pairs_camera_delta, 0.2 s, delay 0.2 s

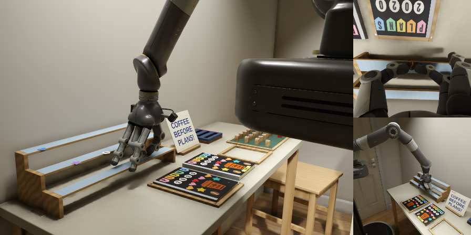R -97 117 1020, -6 97 23, -55 16 -82, 11, tips 0 -19 158, 30 97 176, 0 15 160, -30 108 170. Base. Camera 399, 2 -98 -21

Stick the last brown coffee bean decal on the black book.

position x=+38 y=-6 z=-12 rotation rx=-0.5 ry=+0.0 rz=+0.1 grip=-11 thumb thumb_x=+0 thumb_y=+3 thumb_z=-1 index index_x=+0 index_y=+3 index_z=-2 middle middle_x=+0 middle_y=-4 middle_z=-2 ring ring_x=+0 ring_y=+2 ring_z=-2 | base forward=+0 left=+0 turn_left=+0.0
